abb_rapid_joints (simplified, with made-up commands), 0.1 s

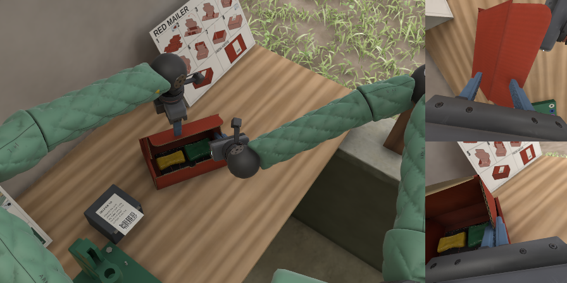R joints 108 44 -119 131 -153 76 109, 745 -147 108, 85 -4 -52, -7 -100 -4, 2. L joints 121 24 -112 101 -68 76 -23, 754 -13 233, 7 0 -100, -100 3 -7, 57. Torso joints 592. Base. Camera 41 175 1149, 54 -23 -81, -40 -92 0
T_ROB_R: MoveAbsJ [107.9,44.1,-119.4,130.6,-152.7,76.2,108.8], v10, fine, tool0;
T_ROB_R: g_MoveTo 2.2;
T_ROB_L: MoveAbsJ [120.6,24.1,-112.1,100.6,-67.9,76.0,-22.6], v10, fine, tool0;
T_ROB_L: g_MoveTo 57.5;
Set_torso [592.1];
Set_base [0.0,0.0,0.0];

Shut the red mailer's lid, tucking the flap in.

T_ROB_R: MoveAbsJ [108.1,44.1,-119.3,130.3,-151.7,76.2,108.5], v20, fine, tool0;
T_ROB_R: g_MoveTo 0.0;
T_ROB_L: MoveAbsJ [120.2,24.5,-113.3,103.5,-72.0,72.8,-19.5], v150, fine, tool0;
T_ROB_L: g_MoveTo 58.1;
Set_base [-0.1,0.0,0.0];
